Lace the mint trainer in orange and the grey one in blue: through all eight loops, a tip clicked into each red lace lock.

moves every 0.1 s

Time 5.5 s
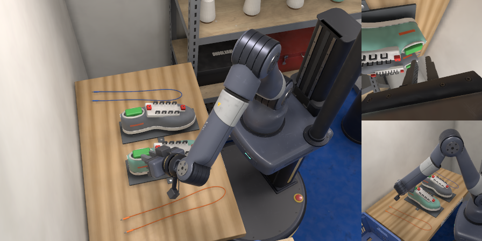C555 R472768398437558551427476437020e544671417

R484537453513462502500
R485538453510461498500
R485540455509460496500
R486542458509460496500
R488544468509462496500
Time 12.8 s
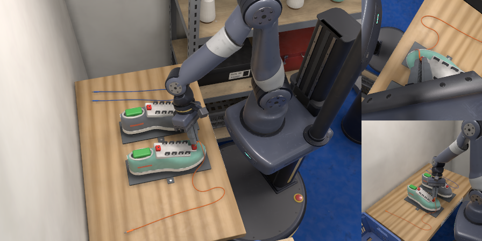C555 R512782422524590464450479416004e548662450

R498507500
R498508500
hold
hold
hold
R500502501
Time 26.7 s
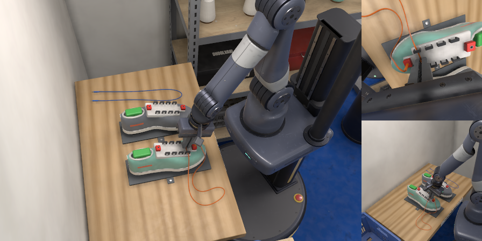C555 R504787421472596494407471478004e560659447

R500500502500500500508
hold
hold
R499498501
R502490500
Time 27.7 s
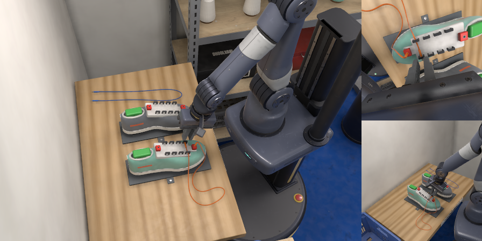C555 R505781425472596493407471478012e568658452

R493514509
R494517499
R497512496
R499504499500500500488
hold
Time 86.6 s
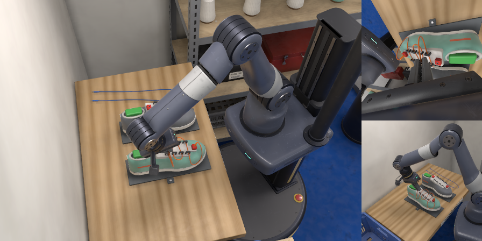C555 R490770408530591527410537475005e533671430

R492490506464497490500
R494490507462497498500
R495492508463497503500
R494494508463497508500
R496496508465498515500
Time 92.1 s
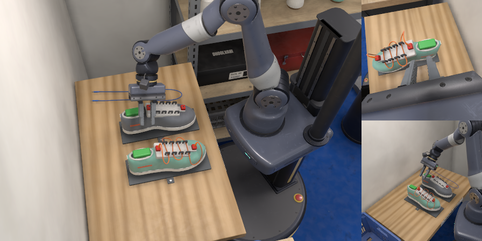C555 R470766431497578438403483483024e537666459

R455500547507530492500
R456501546506530494500
R456500546504530496500
R456500547503531496500
R456500548502532497500
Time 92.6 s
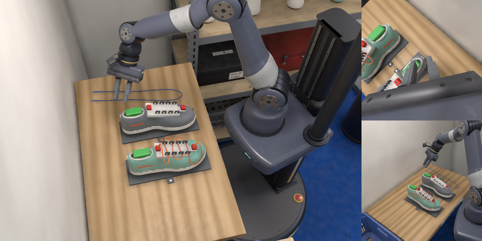C555 R446766456475585453407493537024e530670466

R456501548501532498500
R456502548501532498500
R458506547501531498500
R462520542499531500500
R469536535497532503500
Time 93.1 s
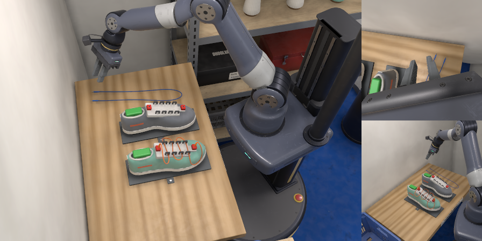C555 R424770482457586474443496582024e519678473

R481549521497531504500
R491557510497531504500
R498558503497529503500
R501551502497524503500
R501538500499514502500
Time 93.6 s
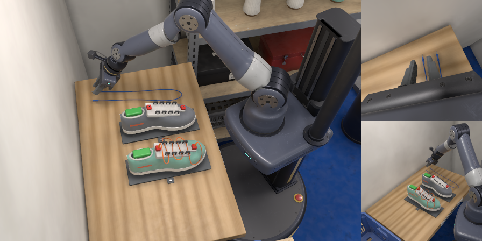C555 R418798488443582496493500600024e508689474

R501526500500505501500
R502513499500501500500
hold
R501499499
hold
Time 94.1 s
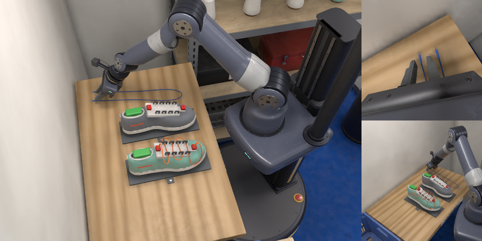C555 R418805488443582499498500600024e505693474

R499500499
R494505497500499500500
R490510495
R492512497500499500500
R498510499
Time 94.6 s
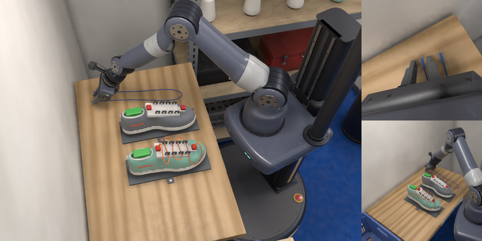C555 R415809487443582498497500600024e502696474

R501506500
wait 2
R501500500500500500500
R501499500
hold
R501499500500500500476
hold
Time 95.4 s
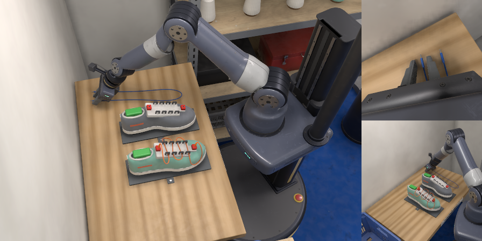C555 R415810487443582498496500600024e501697474

hold
hold
hold
hold
R500497500
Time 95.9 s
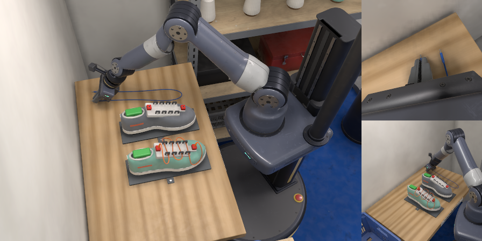C555 R415810487443582498496500600004e501697474

R501489500
R501478500498501499500
R505464498491506495500
R512455497483513490500
R528457496479517487500
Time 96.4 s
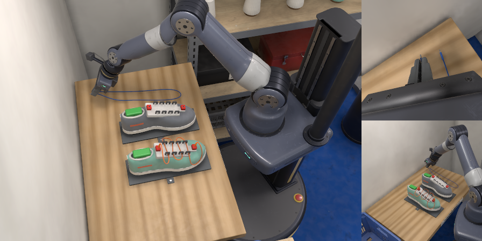C555 R417796486448585493507512599004e508689473

R542465495476518486500
R552478493475519485500
R557489492475519485500
R558496493476518485500
R559497494475519485500
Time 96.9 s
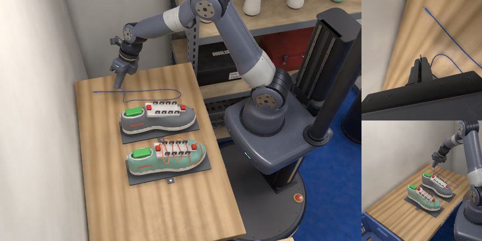C555 R444785483465589469547545576004e522677476

R558498494474519485500
R557498494474518486500
R558498494474518486500
R557496493474517486500
R556492489474517486500
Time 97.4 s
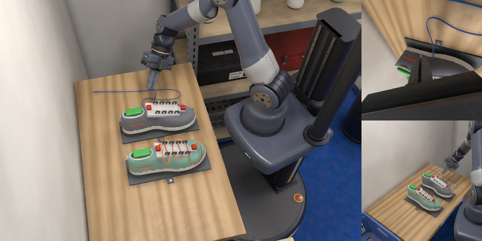C555 R474784480471575440579554529004e533673484

R554488485474517486500
R551484479474517486500
R547482475474517486500
R541485475476516488500
R533492477480513490500
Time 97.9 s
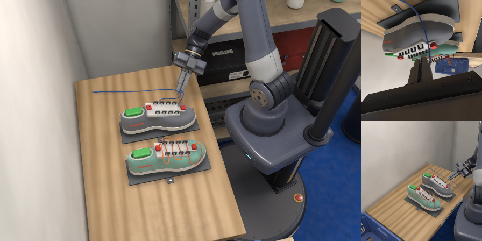C555 R500776469464550421592534480004e545670488

R519503483487508493500
R505512491
R499511497
hold
hold
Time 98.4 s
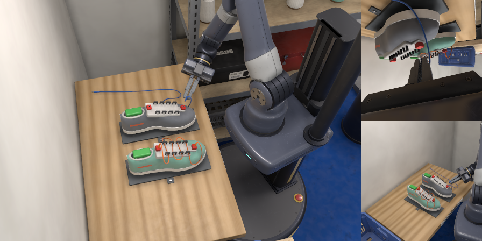C555 R505778464462543418592525470004e543672493

hold
hold
hold
R499500500
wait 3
R500504496500501500500
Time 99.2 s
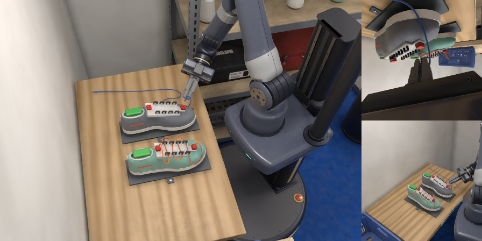C555 R505778464462543418592525470004e543672492

R500508494
R499508495
R498507498
R498506499
R499504500
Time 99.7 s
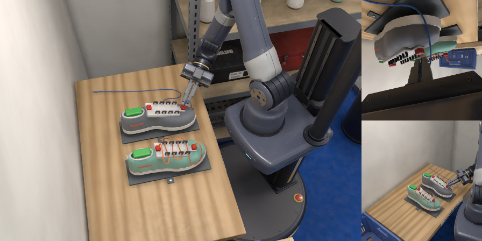C555 R504782463461543419592525469004e540675495

R500502500
hold
R500501499
hold
hold
R499502499
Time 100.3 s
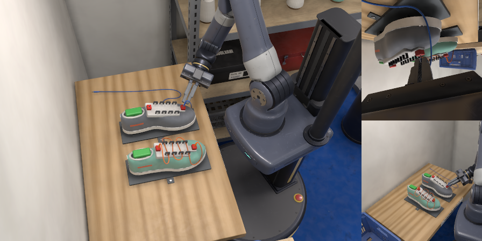C555 R504783463461543419592526469004e540675495

R499504499
R498506499
R498507499
R498506499
hold
hold
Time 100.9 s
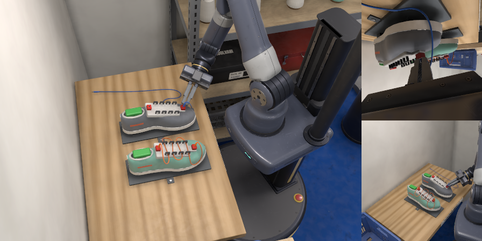C555 R503785462461542418592526469004e538677497

R500501500
R500499500
hold
hold
R500500500
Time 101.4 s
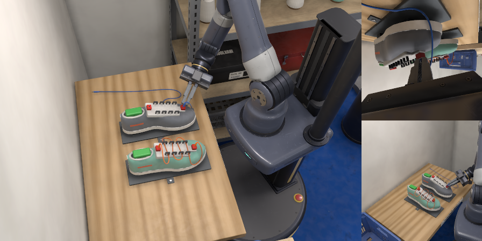C555 R503785462461543419592525470004e538677496

R499501500499500500512
R499502500
hold
hold
R500499501501500499508
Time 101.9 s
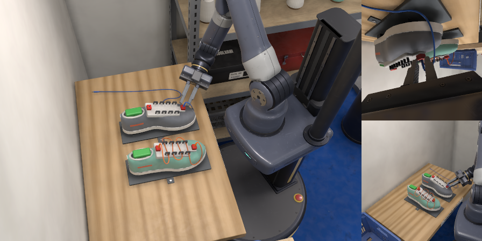C555 R503785463461543418592525469020e537678497

R497496511501500495500
R491494522501499489500
R475498526502498478500
R457504524504499469500
R447508520507502465500
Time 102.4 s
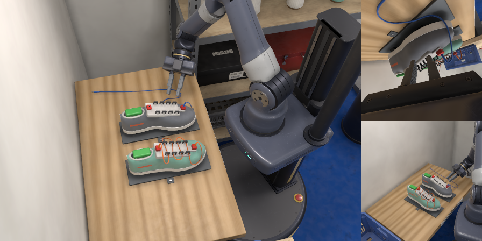C555 R490785474481558420595491471024e534677493

R444510519512506465500
R445510518516510468500
R443511518519514470500
R444511518521517473500
R443511519523520476500
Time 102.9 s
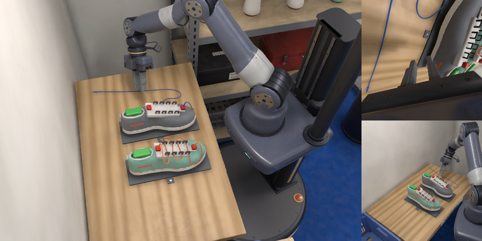C555 R459791485507583445569457442024e515687487

R443511519525524482500
R443512519526527488500
R443512520526529493500
R445513520525530497500
R451517517522529501500
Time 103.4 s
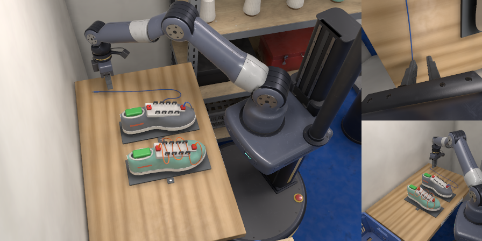C555 R428797495505599485522484404024e500702480

R459521514519525503500
R475522510512516503500
R490520505506508502500
R499512502
hold
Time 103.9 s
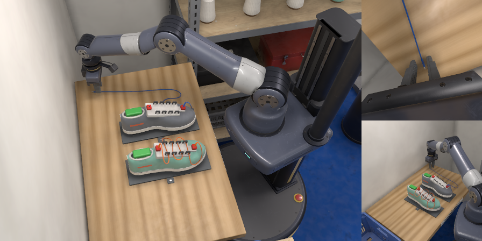C555 R418806498500600500502500400024e493713477

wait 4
R502499500
hold
R502499500
hold
hold
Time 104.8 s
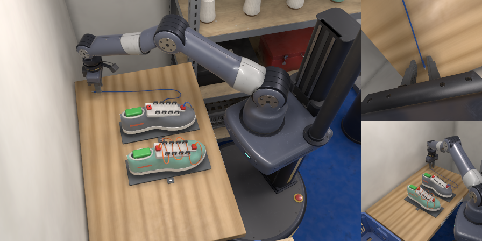C555 R419806498500600500503500400024e493712477

hold
R501505500
R501510500
R501513500
R501510500
R501505500
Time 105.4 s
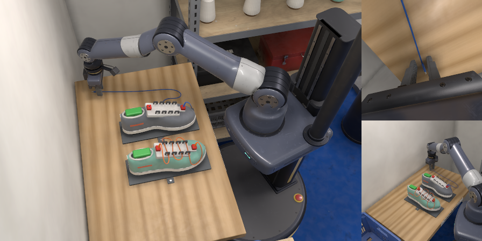C555 R419811499500600500503500400024e492715478

R501501500
hold
hold
R501500500
R501499500
hold
R501499500500500500476
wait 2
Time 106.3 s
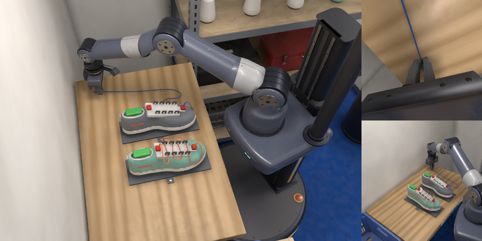C555 R419812499500600500503500400007e492715478

hold
hold
hold
R502497499
R503488499500499500500
R507477498499495501500
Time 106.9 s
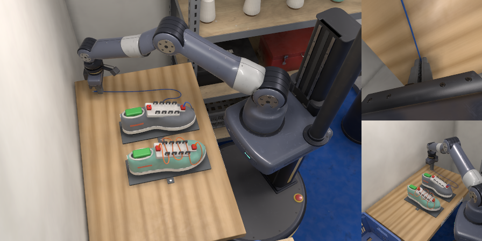C555 R419810498500600500503500400004e493714478

R521469495498483504500
R538468491498470506500
R551472488498463507500
R556478486499461507500
R560481485500460508500
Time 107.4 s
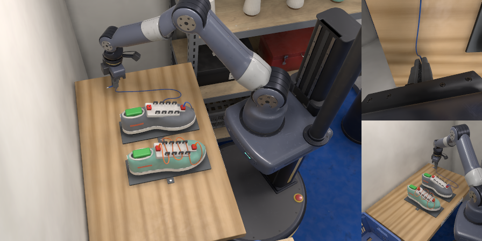C555 R439795493490599495553500415004e510687475

R560483485502460509500
R560483486504461510500
R559483485506462509500
R559483485508461509500
R558485485509462508500
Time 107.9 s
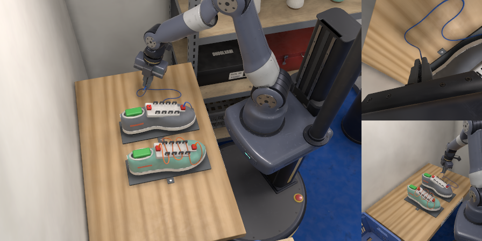C555 R468787486479597492592517466004e537667469

R554489484510465507500
R547494484510470506500
R531502486507480504500
R517508489503489502500
R506507494501496500500
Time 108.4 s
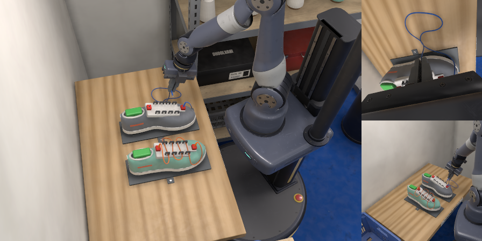C555 R492784478471596494593530520004e555660462

hold
hold
R500500500
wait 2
R499501500
hold
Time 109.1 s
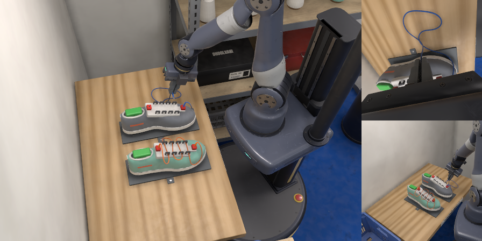C555 R492785477472596494593529521004e554661462

hold
hold
R499503500
R499505499500499500500
R500504496
R502502493
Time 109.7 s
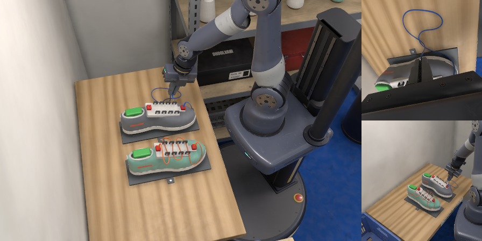C555 R491787477472596493593529522004e552661462

R503500490
R503500488
R503500485
R503501483
R502500489
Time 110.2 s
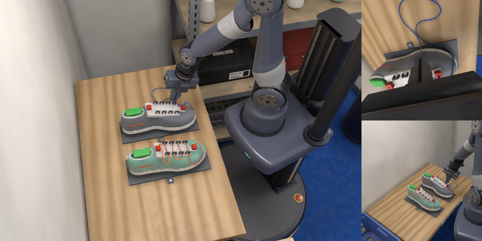C555 R493787470472596494593529522004e554660460

R501500496500500500510
R501500500499500500509
R500500500
R500500500500500500500
R500498500
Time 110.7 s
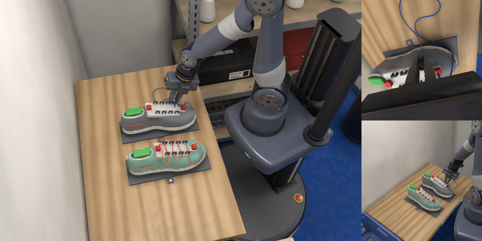C555 R493787469472596493593529522013e554660459

R502491502
R505484503
R506484496
R506490487
R505500480
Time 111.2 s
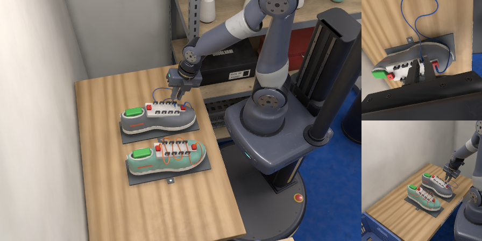C555 R496781467471596493593529522013e563659457

R503508480
R498514489
R494516500
R495511504
hold
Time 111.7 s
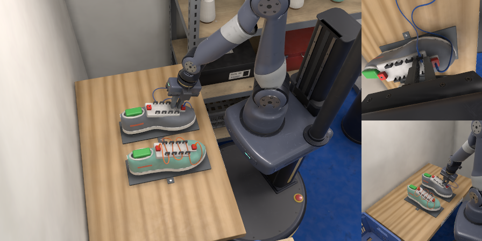C555 R495787462472596493593529522013e556660457

hold
hold
R500500500500500500487
hold
hold
hold
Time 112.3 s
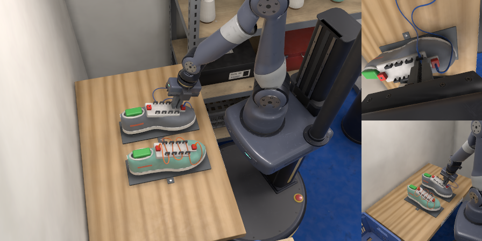C555 R495787462472596493593529522005e556660457

R500500499
R502500492
R504500486
R503500488
R501500496500500500510
